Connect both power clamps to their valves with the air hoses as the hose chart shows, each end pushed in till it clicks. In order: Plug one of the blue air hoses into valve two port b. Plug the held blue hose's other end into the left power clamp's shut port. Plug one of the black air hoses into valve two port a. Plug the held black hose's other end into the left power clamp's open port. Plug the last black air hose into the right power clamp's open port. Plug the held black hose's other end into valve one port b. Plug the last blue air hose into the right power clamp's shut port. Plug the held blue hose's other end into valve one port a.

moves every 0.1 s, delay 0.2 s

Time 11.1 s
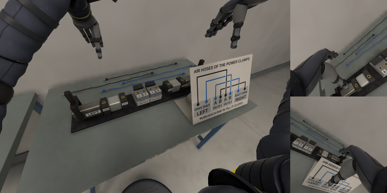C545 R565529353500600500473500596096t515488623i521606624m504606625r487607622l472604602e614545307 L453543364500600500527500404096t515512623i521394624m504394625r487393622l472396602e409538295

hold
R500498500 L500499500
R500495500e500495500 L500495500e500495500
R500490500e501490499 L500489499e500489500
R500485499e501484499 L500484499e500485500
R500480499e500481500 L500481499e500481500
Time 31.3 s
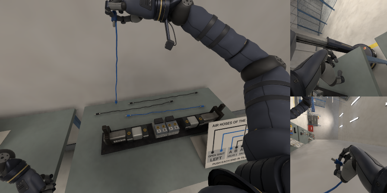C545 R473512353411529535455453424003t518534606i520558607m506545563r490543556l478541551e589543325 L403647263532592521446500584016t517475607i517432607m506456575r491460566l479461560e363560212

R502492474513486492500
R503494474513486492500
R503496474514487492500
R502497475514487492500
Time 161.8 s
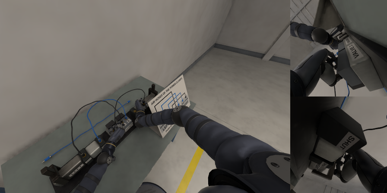C545 R499660399559509580420494560002t518535605i520558608m507545563r490543556l478541551e540598320 L451659346458506591410509458002t516466606i518443608m507455563r489457556l478459551e424632222

R501513499t505515492i501485491 L498514500t504484491
Rt502513493i501484489
R501512500
hold
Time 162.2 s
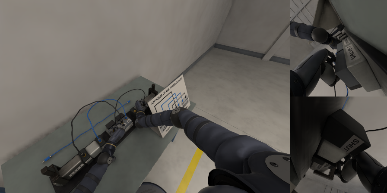C545 R500661399559509580420494560001t516536604i520559609m507545563r490543556l478541551e540600320 L450660347458506591410509458002t515465606i518442608m507455563r489457556l478459551e423632222

L498512499
hold
R501509499 L498511499
R501506499 L498507499
R501502499 L498503499
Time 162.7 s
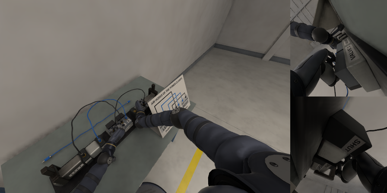C545 R500661399559509580420494560001t515536604i520559609m507545563r490543556l478541551e539600319 L450660346458506591410509458001t515465606i518442608m507455563r489457556l478459551e423632222

R501500499 L498500499
R501498499 L498498499
R501497499 L498497499
R501497499 L498496499
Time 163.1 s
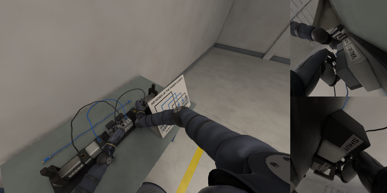C545 R500660398559510580420495560001t517536604i520559609m507545563r490543556l478541551e542598319 L451660345458508590410508458002t516466606i518442608m507455563r489457556l478459551e424632219

R501497499
hold
R501497499
hold
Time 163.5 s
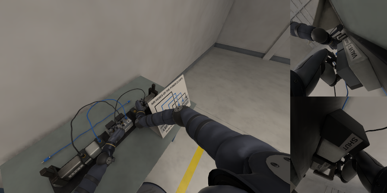C545 R500660397559510580420496560001t517536604i520559608m507545563r490543556l478541551e542598319 L451659345458508590410508458002t517466606i519443608m507455563r489457556l478459551e424632218

Rt501510496i500487492 Lt501488493i502513492
R501498499t500503499i500495498 L499498500t500496498i501505498
R500499500t500499500i501500500 L500500500t500501500i499500500
Rt500498501i501501500 Lt499503501i496498500
R500500500t500497500i500503499 L500500500t500504500i499498499
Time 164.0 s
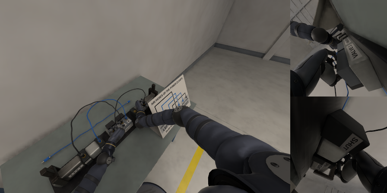C545 R500660398559509580420496560002t517535605i519560609m507545563r490543556l478541551e542598319 L451659345458508590410508457003t517466606i520441609m507455563r489457556l478459551e424632219

Rt500496500i501504499 Lt500504500i499497499
Rt500492500i500509499m500499505r500498504l500499501 Lt500507501i498490499m500501505r500502503l500501502
R500501500t500492502i498507500m500499506l501498505 Lt500505500i498491499m500502507r500501503l501502505
Rt500496501i498504499m500500506r500498507l500499504 Li499495500m500502507r500501505l500501504
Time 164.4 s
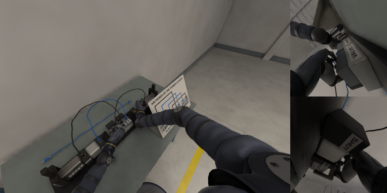C545 R500660398559509580420496560010t517530605i520565608m507545564r490543556l478541551e542598319 L451660345458507590410508458011t517472607i518436608m507456564r490457557l478459552e424632219

Rt500499501i498500500m499500506r500499504l500499503 Lm499500506r500501503
Rm499500505r500500504l500500502 Li500501500r501503504l500500502
Rm500499504r500500502 Lm500499503r500501505
R500500499m500500502r500500502l501500502 Ll501500502
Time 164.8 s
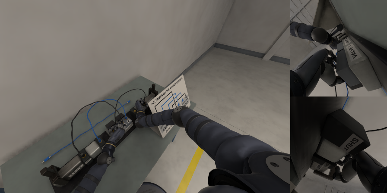C545 R500661398559509580420496560016t517525606i517569608m506544572r490541563l478539556e542598319 L451659345458507591410508458016t517475606i517431608m506457573r490459562l478460556e424632219

R499500499m500500502r500500502 L500501499r500500502
Rl500500502 Lr500500501l500500502
Rr500499501
hold
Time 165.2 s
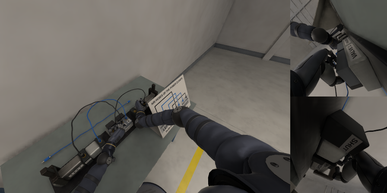C545 R500661398559509580420496560016t517525606i517569608m506544574r490540566l478540559e541599319 L451660345458507591410508458016t517475606i517431608m506456574r490460566l478460559e424632219

Ll501501501
R498500497 L501499497
R495499492 L504498492
R492496485 L508496485
R491492479500499500500e503494505 L512493479
R491488475500497502500 L512490476498503500500
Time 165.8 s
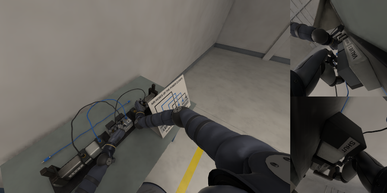C545 R498660394559510580420496560016t517525606i517569608m506544574r490540566l478540559e542598319 L453659341458508591410508458016t517475606i517431608m506456574r490460566l479461560e426632215

R491486474499495504500e518494506 L511490475495507501500
R488483476497492508500e525494506 L507492474492511501500
R484479479495488511500e527489508 L502494473489515502500
R481474482493486514500e527482510 L496496470486518503500
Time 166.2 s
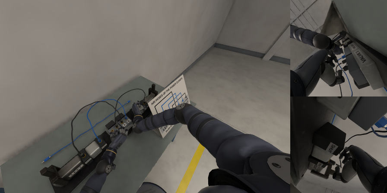C545 R494655385554513583417493555016t517525606i517569608m506544574r490540566l478540559e549595322 L457655332465512593407505464016t517475606i517431608m506456574r490460566l479461560e424630205

R479471484491484516500e527478511 L491498468484519504500
R478468486488484517500e527475510 L486498465482519505500
R479466488485485517500e527473509 L483498461481518506500
R481466490483486517500e527473507 L479497458481517506500
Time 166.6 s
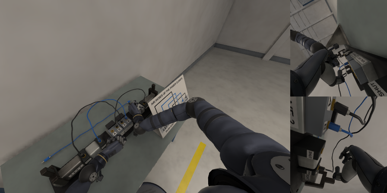C545 R483643376526536589409477536016t517525606i517569608m506544574r490540566l478540559e561586327 L455655317491535593400494493016t517475606i517431608m506456574r490460566l479461560e400619202

R485466493481487517500e527473505 L476497455481515507500
R490466497478490516500e527471503 L473496454481514507500
R496467501477492515500e526471501 L470496452481513506500
R503470504476495514500e526471499 L467495453482512505500
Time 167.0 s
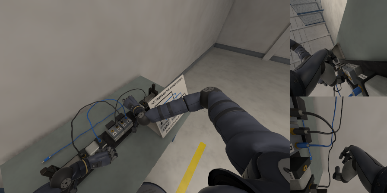C545 R476630373501560580410465527016t517525606i517569608m506544574r490540566l478540559e572574329 L448654299506557582402486516016t517475606i517431608m506456574r490460566l479461560e377596203

R510473507475499513500e523471498 L466495454483511503500
R515475508475503512500e521470497 L466494457484510502500
R519478509476506510500 L465494459485509501500
R522481509477510509500 L467493461487508499500
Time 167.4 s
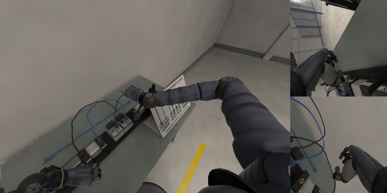C545 R477619374483583553417459538016t517525606i517569608m506544574r490540566l478540559e583561328 L434653278515576563408487537016t517475606i517431608m506456574r490460566l479461560e366571202

R523484509477513507500 L469492464489507498500
R523487508479514505500 L473491468491505498500
R522489507482515503500 L477490471493503498500
R520491506484514501500e503478497 L481490475495502498500
